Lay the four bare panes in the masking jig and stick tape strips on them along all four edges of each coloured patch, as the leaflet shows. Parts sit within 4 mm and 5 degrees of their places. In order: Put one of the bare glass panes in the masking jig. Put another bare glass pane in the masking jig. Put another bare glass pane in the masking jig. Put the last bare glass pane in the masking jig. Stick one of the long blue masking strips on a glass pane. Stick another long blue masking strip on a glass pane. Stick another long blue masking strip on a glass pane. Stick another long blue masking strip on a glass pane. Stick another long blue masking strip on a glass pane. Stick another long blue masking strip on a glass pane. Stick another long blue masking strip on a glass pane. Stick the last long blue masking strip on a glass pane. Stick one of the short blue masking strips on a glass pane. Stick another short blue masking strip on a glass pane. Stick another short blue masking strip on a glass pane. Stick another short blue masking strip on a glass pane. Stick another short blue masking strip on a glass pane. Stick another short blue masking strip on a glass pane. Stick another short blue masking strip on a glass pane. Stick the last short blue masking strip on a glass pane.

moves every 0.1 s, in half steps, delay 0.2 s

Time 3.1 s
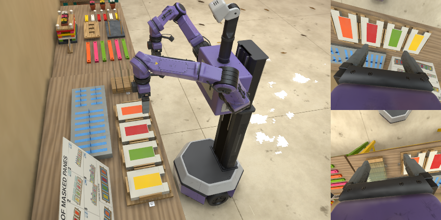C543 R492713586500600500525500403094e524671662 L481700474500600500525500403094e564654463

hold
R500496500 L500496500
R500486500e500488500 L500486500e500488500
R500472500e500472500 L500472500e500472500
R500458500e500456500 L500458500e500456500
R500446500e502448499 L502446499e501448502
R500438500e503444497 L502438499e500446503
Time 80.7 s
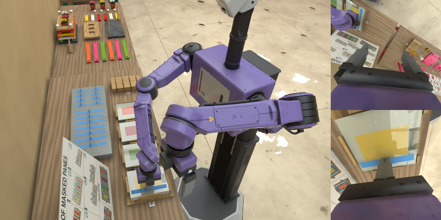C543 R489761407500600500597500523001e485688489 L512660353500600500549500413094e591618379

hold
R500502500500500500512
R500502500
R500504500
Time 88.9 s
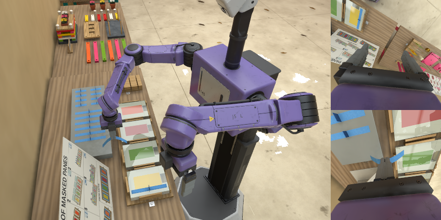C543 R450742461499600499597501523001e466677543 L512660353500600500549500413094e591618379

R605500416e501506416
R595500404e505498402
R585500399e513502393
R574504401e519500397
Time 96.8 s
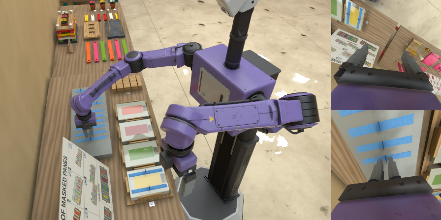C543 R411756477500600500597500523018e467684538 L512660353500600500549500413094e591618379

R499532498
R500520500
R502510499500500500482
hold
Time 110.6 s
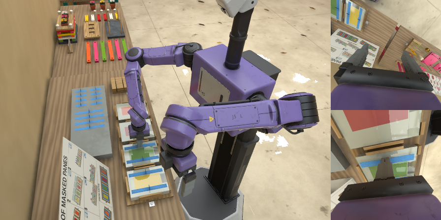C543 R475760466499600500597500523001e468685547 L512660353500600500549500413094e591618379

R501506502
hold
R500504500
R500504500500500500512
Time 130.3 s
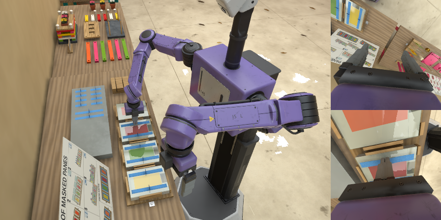C543 R466760505500600500597500523001e484678583 L512660353500600500549500413094e591618379

R500504500
R500504500500500500512
hold
R500502500
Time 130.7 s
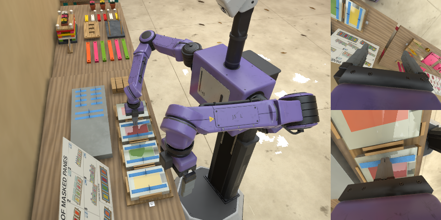C543 R466761505500600500597500523003e484679583 L512660353500600500549500413094e591618379

R500504500
hold
R500504500
hold
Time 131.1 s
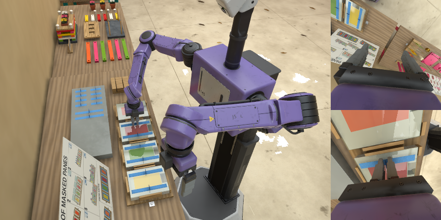C543 R466762505500600500597500523013e484679583 L512660353500600500549500413094e591618379

hold
R500500500
R500498500500500500488
hold
hold
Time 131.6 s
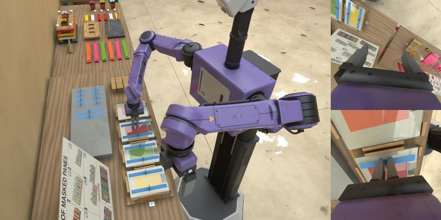C543 R466762505500600500597500523013e484679583 L512660353500600500549500413094e591618379

hold
hold
R500496500
R500494500
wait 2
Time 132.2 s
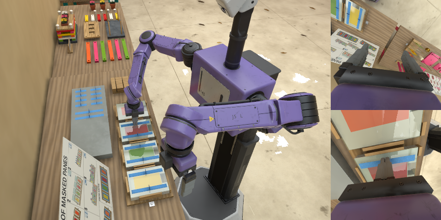C543 R466762505500600500597500523001e484679583 L512660353500600500549500413094e591618379

hold
R500502500
R500504500
R500504500
R500502500500500500517
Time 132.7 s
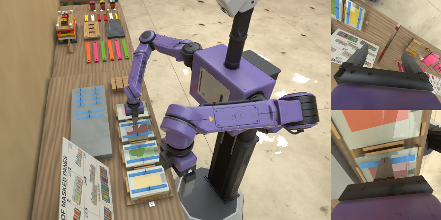C543 R466761505500600500597500523001e484679583 L512660353500600500549500413094e591618379

hold
hold
hold
R500496500
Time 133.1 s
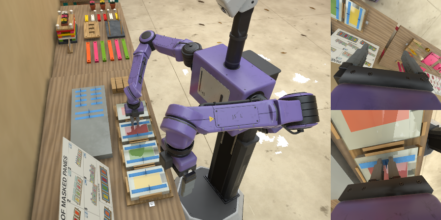C543 R466762505500600500597500523018e484679582 L512660353500600500549500413094e591618379

R500480500
R497462500
R484452503
R464454506
R432472515
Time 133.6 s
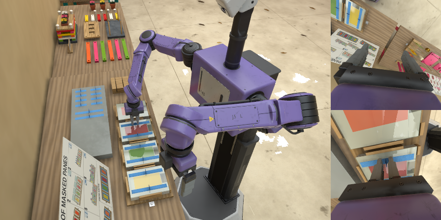C543 R466758505500600500597500523018e484678583 L512660353500600500549500413094e591618379

R404490519
R383504524
R371506526
R367506527
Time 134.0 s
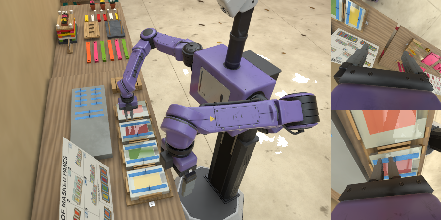C543 R454753508500600500597500523018e483676582 L512660353500600500549500413094e591618379

R367506527e473514460
R367506527
R368508526
R371508526
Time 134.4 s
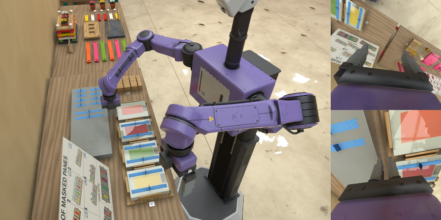C543 R433754512500600500597499523018e480677578 L512660353500600500549500413094e591618379

R380506524
R404504519
R432502515
R464502506
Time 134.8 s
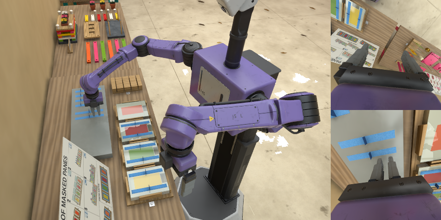C543 R408756517501600500597499523018e472680564 L512660353500600500549500413094e591617379

R484500503
hold
hold
hold
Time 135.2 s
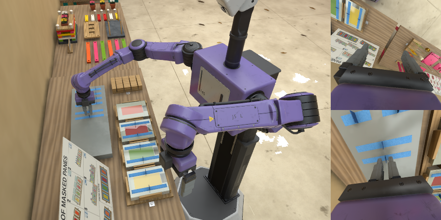C543 R402756518500600500597500523018e471681561 L512660353500600500549500413094e591617379

R500514500
R500526500
R501534502
R500530503
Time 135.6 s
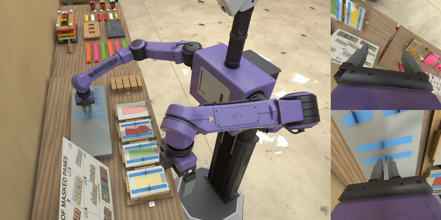C543 R402757518500600500597500523018e471681560 L512660353500600500549500413094e591617379

R500520500
R500510500500500500482
R500504500
hold
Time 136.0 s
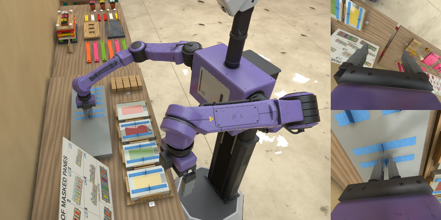C543 R402762518500600500597500523018e471683559 L512660353500600500549500413094e591617379

hold
R500500500498500501500
R500498500498500507500
R500494500496500514500e512502534
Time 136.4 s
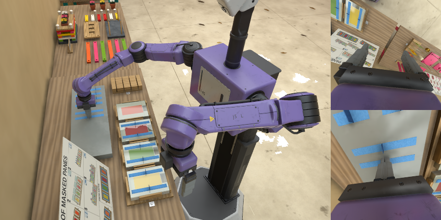C543 R402762518500600500597500523001e471683559 L512660353500600500549500413094e591617379

R500476500
R500456500498500504500
R500430500501500494500
R504416499502500490500
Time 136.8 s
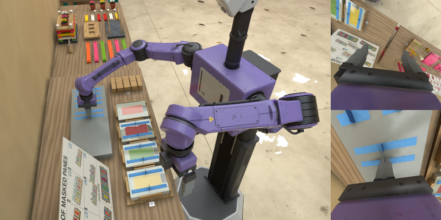C543 R402759518494600499597506523001e472682564 L512660354500600500549500413094e591618379

R518418500502500490500
R539436504502500493500
R572462508
R600482511500500497500
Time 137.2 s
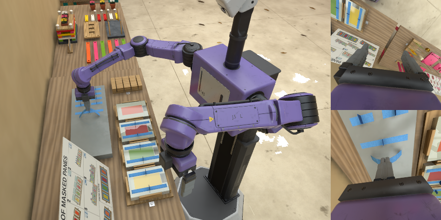C543 R403746518498600500597502523001e472678565 L512660353500600500549500413094e591618379

R621494512
R629498513500500497500
R631500511
R633500510
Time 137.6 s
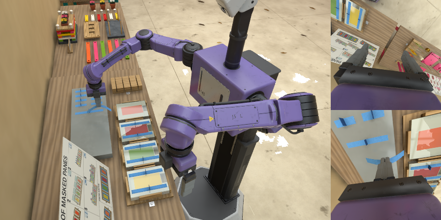C543 R420743520499600500597501523001e479674576 L512660354500600500549500413094e591618379

R634500512
R632502513
R621506512
R606514509
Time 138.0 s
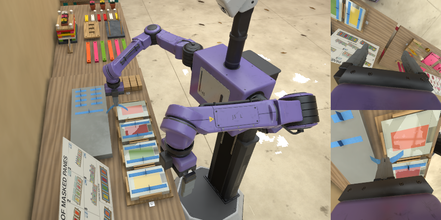C543 R446742522499600500597501523001e492673591 L512660353500600500549500413094e591618379

R575532506
R547552503
R521568501
R508572501
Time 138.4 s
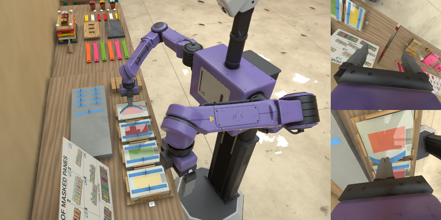C543 R461747523499600500597501523001e499673596 L512660353500600500549500413094e591618379

R503564500
R501552502
R501530502
R501514502
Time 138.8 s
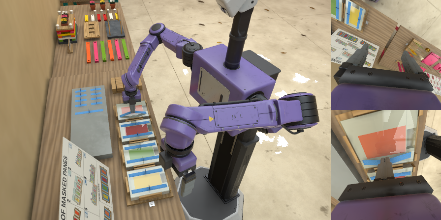C543 R462759523500600500597500523001e496674594 L512660353500600500549500413094e591618379

hold
R500500500
hold
hold
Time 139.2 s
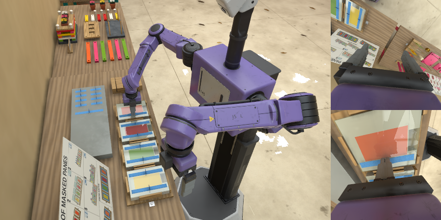C543 R462760524500600500597500523001e496674594 L512660353500600500549500413094e591618379

R500500500
R502502499
R502504499
R502504499
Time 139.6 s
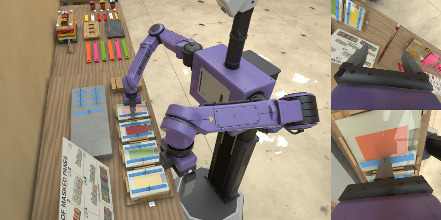C543 R462760524500600500597500523001e496674594 L512660353500600500549500413094e591618379

R500504500
R500502500500500500512
R500502500
R500502500
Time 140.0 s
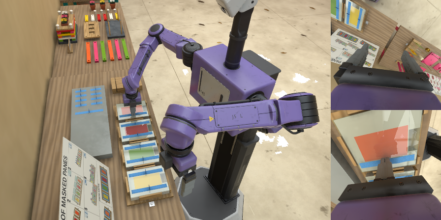C543 R462761524500600500597500523001e495674594 L512660353500600500549500413094e591618379

R500504500
R500504500
R500504500
hold
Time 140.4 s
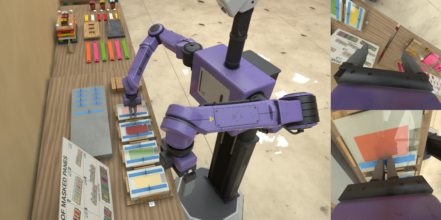C543 R462762524500600500597500523013e495675594 L512660353500600500549500413094e591618379

hold
R500500500
R500498500500500500487
hold
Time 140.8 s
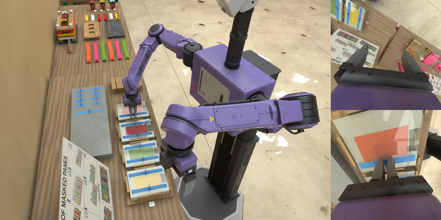C543 R462762524500600500597500523013e495675594 L512660353500600500549500413094e591618379

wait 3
R500496500
R500494500
hold
hold
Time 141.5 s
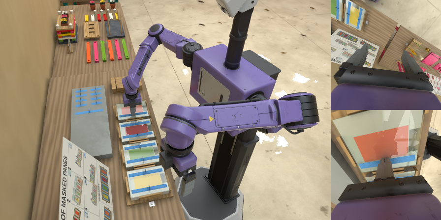C543 R462762524500600500597500523001e495675594 L512660353500600500549500413094e591618379

hold
R500502500
R500504500
hold
R500502500500500500517
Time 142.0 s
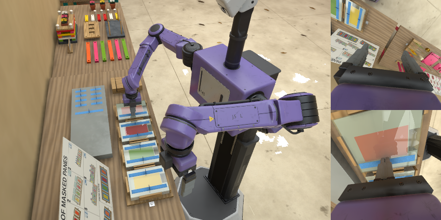C543 R462761524500600500597500523001e495674594 L512660353500600500549500413094e591618379

hold
hold
hold
R500496500
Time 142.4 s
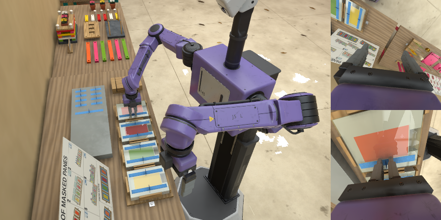C543 R462762524500600500597500523018e495675594 L512660353500600500549500413094e591618379

R500480500
R497462500
R487452500
R468456503
R437472505
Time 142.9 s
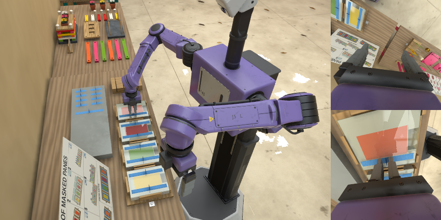C543 R461757524500600500597500523018e497674595 L512660353500600500549500413094e591618379

R408490508
R385502509
R373506509
R370506509
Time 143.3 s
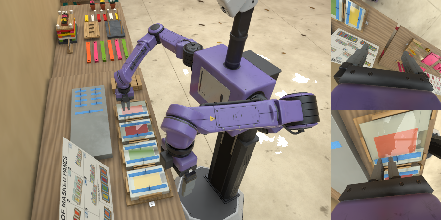C543 R450753524500600500597500523018e494674593 L512660353500600500549500413094e591618379

R368506510
R368506510
R368506510e448514431
R374506510
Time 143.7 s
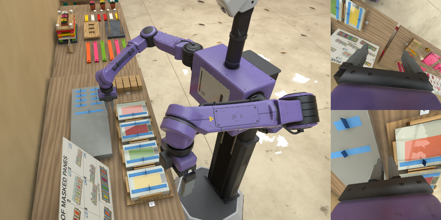C543 R424755526501600500597499523018e482674581 L512660353500600500549500413094e591618379

R385508509
R408506508
R434504505
R464502504
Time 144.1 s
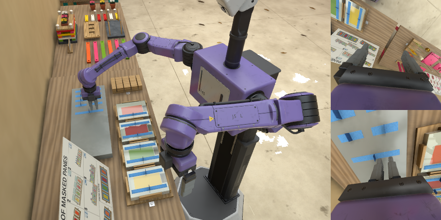C543 R406756528501600500597499523018e475676571 L512660353500600500549500413094e591617379

hold
hold
hold
hold
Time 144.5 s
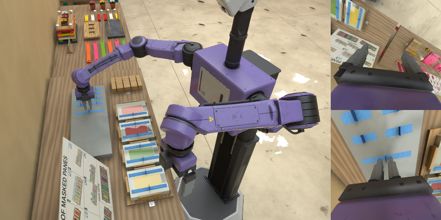C543 R399756528500600500597500523018e472678564 L512660353500600500549500413094e591617379

R497512500
R497524500
R500534500
R500532500
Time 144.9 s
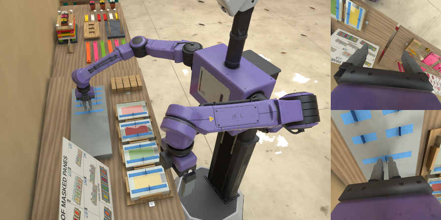C543 R399757528500600500597500523018e472678564 L512660353500600500549500413094e591617379

R501522502
R500508500500500500482
R500502500
hold
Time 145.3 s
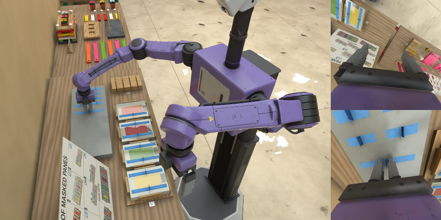C543 R399762528500600500597500523002e471680562 L512660353500600500549500413094e591617379

hold
R498498501501500502500
R498498501499502508500
R498492501499502514500
R500476500
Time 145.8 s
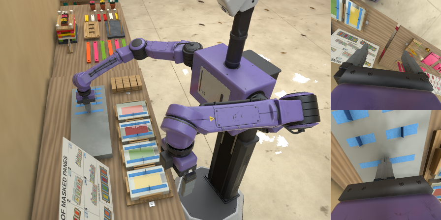C543 R399762528500600500597500523001e472680562 L512660353500600500549500413094e591617379

R500456500500500503500
R502432499501500494500
R503416500501500492500e502480509
R518418503501500492500
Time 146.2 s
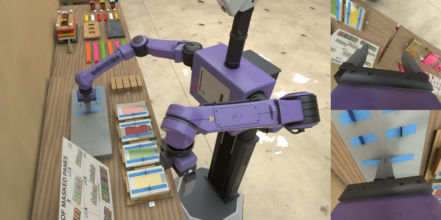C543 R399759528494600499597506522001e473677566 L512660354500600500549500413094e591617379

R539436509502498493500
R569462521
R595482528502500496500
R615494532
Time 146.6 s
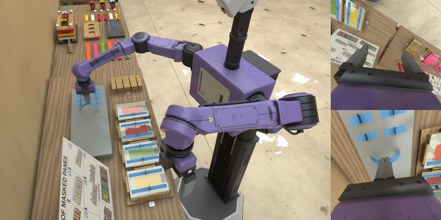C543 R403744529499600500597501523001e476673573 L512660353500600500549500413094e591618379

R625498532
R628500532
R630500533
R629500534
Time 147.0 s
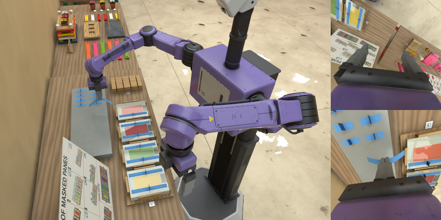C543 R422742535499600501597501522001e489672588 L512660354500600500549500413094e591618379

R627502535
R616506531e590502553
R601514525e580498540
R572532518e553498524
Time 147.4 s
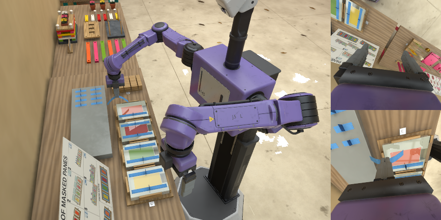C543 R444742541499600500597501522001e506673600 L512660353500600500549500413094e591618379

R546552512e525498511
R521568506
R507572502
R501564502
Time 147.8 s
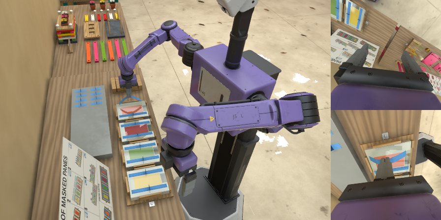C543 R456747544499600500597500522001e512673603 L512660353500600500549500413094e591618379

R500550500
R500530500
hold
hold
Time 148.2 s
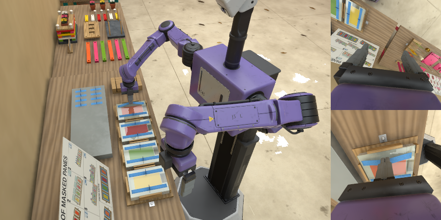C543 R457759544500600501597499523001e509673602 L512660353500600500549500413094e591618379

hold
R502502499498498501500
R503504500
hold
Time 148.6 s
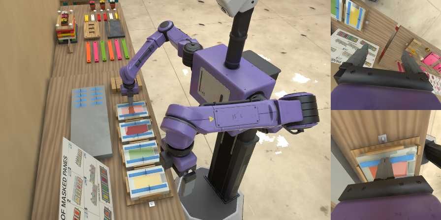C543 R457760544500600501597500523001e509673602 L512660353500600500549500413094e591618379

R503504500
R500504500
R500504500500500500512
hold
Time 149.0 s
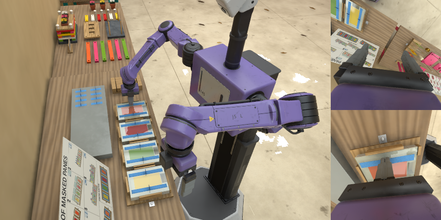C543 R457761544500600500597500523001e509673602 L512660353500600500549500413094e591618379

R500506500
R500504500
R500504500
hold
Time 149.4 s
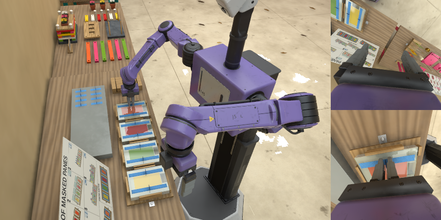C543 R457762544500600500597500523013e509673602 L512660353500600500549500413094e591618379

R500504500
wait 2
R500500500
R500498500500500500488
hold
